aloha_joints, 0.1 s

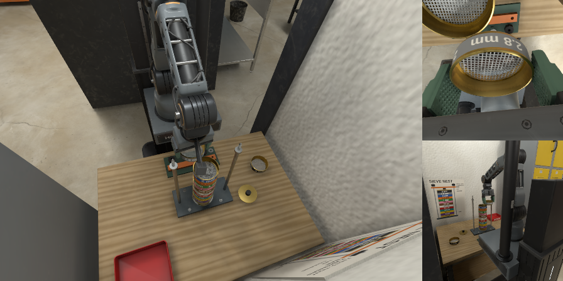R joints 0 0 118 -1 71 -4, 379 -3 308, -17 -2 -98, 8 -100 1, 81. Torso joints 486. Base. Camera 689 -90 807, -52 25 -82, 33 94 8
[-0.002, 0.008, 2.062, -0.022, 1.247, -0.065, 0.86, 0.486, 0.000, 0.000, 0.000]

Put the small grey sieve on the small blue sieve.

[-0.047, 0.127, 1.915, 0.007, 1.282, 0.039, 0.76, 0.486, 0.000, 0.000, 0.000]
